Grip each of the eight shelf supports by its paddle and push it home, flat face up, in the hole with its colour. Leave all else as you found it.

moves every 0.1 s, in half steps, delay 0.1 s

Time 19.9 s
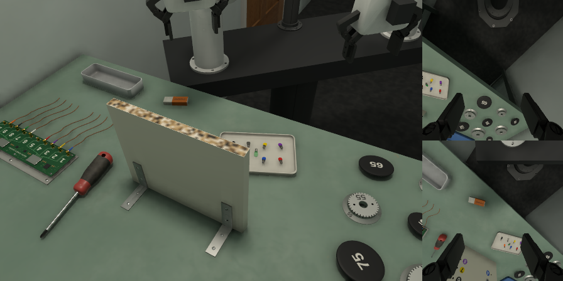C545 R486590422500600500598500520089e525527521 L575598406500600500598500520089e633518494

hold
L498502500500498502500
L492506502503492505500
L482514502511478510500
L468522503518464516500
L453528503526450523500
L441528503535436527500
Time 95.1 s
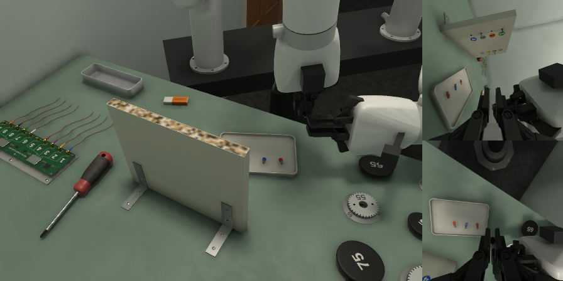C545 R538605377511598515599489501007e510516468 L541607365400500501501402518010e634561455

hold
hold
hold
hold
hold
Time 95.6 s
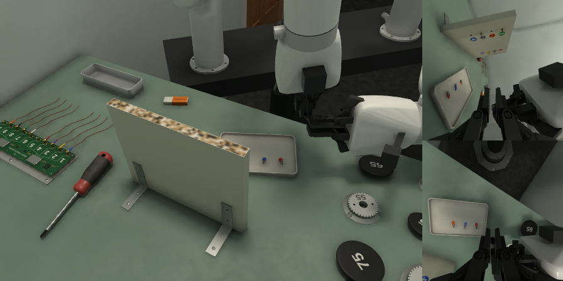C545 R538605377512598516599488501007e511516468 L541607365400500501501402518010e634561455

R504500493499502494500e492500494
R507500484500504490500e489502486
R504498481e492504483
R503498485e497504486
R502498491
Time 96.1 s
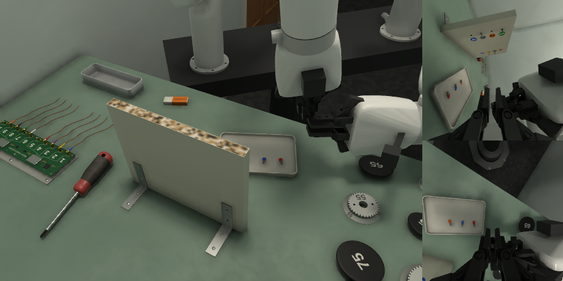C545 R539605374516598515599484499007e509517466 L541607365400500501501402518010e634560455

hold
hold
hold
L500500500500500500490
hold
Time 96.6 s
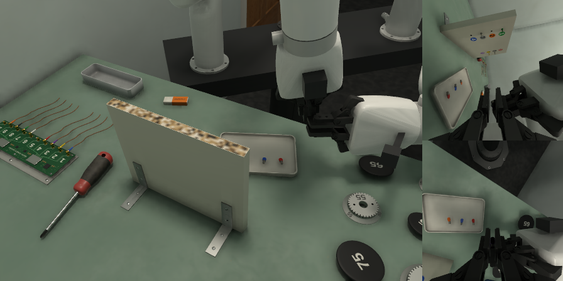C545 R539605373516598515599484499007e509517465 L541607365400500501501402518010e634561455

hold
hold
hold
hold
R500500500496500499510
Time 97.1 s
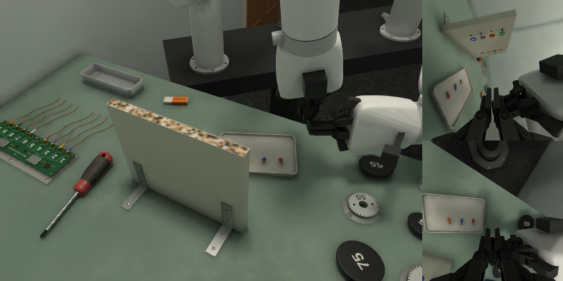C545 R539605373516598515599484499007e509517465 L541607365400500501501402518003e634561455

R500502502486502501506
R500502502476504502500
R501504504467504501500
R499506504462504503500
R499506504459504501500
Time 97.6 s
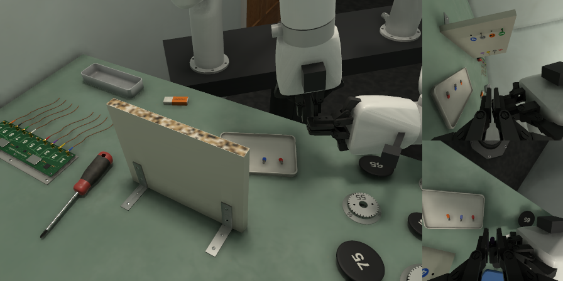C545 R539605373516599501599484499013e504514471 L541607365400500501501402518004e634561455

R503506503459504501500
R501506504457506502500
R503506503457504502500
R503506503457504502500
R502504501461504501500
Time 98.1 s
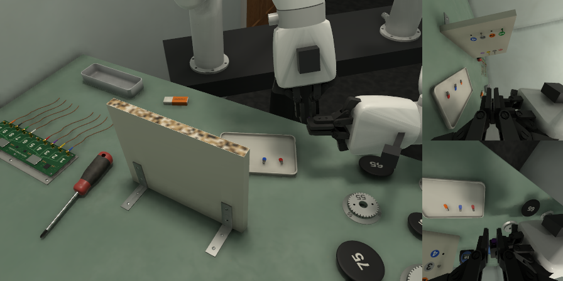C545 R539607374513593466599487500013e489511480 L541607365400500501501402518004e634561455

R505504503463504500500
R504504501471502501500
R503506503482500500500
R498504500488500501500
hold
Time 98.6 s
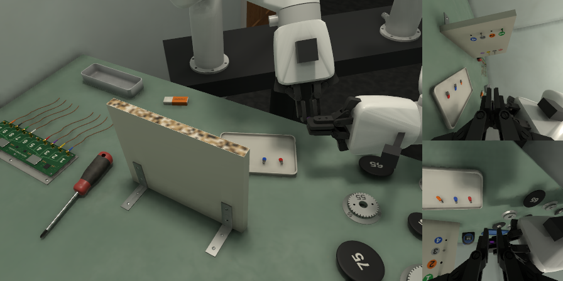C545 R540608374511581442599488501013e488510482 L541607365400500501501402518004e634561455

hold
hold
R500500500
R500500500500500500487
hold
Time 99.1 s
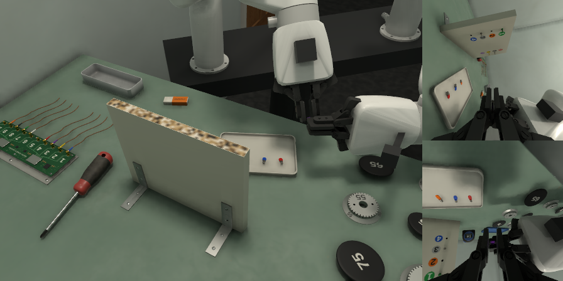C545 R540608374510579440599488502013e488510482 L541607365400500501501402518004e634561455

hold
R500500500
L500500500500500500510
L500500500500500500504
R498500500
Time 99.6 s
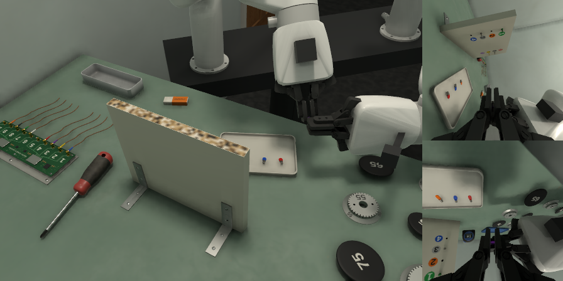C545 R540608374510579440599488502007e488510482 L541607365400500501501402518008e634561455

R489500505
R475500508500502500500
R456500506502506500500
R442502505506512501500
R421504506507518503500
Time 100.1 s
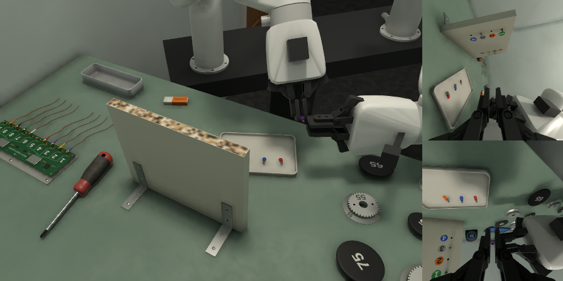C545 R535608376509579440599488500007e485510484 L541607365400500501501402518010e634561455

R403510508509522504500
R389516509509524504500
R389518508511526504500
R391522509511526504500e482504519
R392520505509526504500e493502514
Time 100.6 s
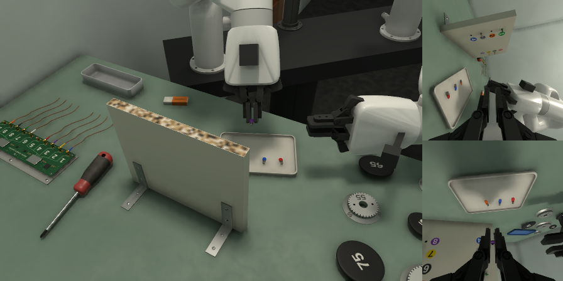C545 R512611378497584445598491481007e476511490 L541607365400500501501402518010e634561455

R390522503509526504500e499500506
R390520497509526504500e503500495
R397520491509524504500e510498483
R404518485509522504500e519496475
R422514481507518504500
